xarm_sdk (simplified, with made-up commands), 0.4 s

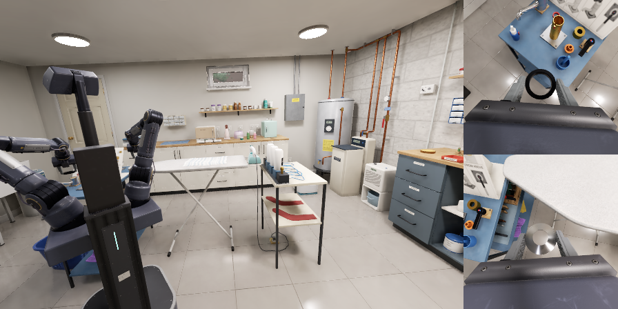R 458 -283 235, 49 -17 -86, -33 -94 0, 57. L 480 139 216, 55 -1 -84, -2 -100 0, 58. Base. Camera -1086 24 543, 75 -61 -23, -64 -77 -5
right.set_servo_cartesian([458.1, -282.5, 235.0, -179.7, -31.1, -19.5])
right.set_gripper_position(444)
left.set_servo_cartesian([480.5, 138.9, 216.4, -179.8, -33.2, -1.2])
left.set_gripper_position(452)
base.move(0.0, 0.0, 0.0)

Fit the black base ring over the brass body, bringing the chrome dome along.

right.set_servo_cartesian([459.1, -281.4, 234.9, -179.8, -31.1, -19.5])
right.set_gripper_position(402)
left.set_servo_cartesian([481.4, 140.0, 215.8, -179.9, -33.1, -1.1])
left.set_gripper_position(410)
base.move(46.4, 57.5, -4.5)
